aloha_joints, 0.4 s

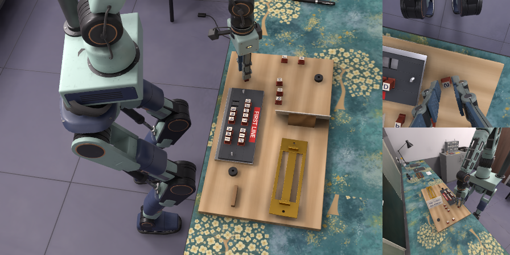R joints -11 28 -10 129 12 24 -23, 396 13 67, 0 0 -100, -24 97 0, 24. Torso joints 325. Camera 319 -952 1270, -6 54 -84, 99 -5 -11
[-0.189, 0.481, -0.175, 2.256, 0.212, 0.417, -0.399, 0.18, 0.325]

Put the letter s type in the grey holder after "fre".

[-0.171, 0.522, -0.156, 2.256, 0.226, 0.375, -0.413, 0.18, 0.325]
